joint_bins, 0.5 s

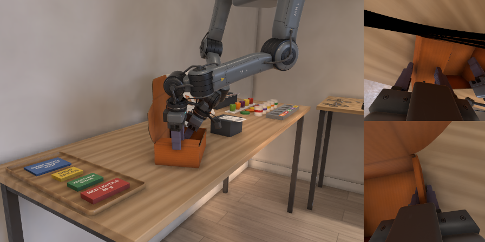R joints 11 13 -88 72 40 -69 75, 292 -62 23, 41 -24 -88, -44 -90 4, 15. L joints -3 -7 5 82 -35 -83 4, 373 143 86, -9 -19 -98, -41 -89 21, 55. Torso joints 730. Base. Camera 612 1085 402, -25 -94 -24, -97 25 2

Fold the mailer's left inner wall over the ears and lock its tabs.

128 128 128 128 128 128 128 27 113 166 69 139 169 180 146 148 128 128 128 128
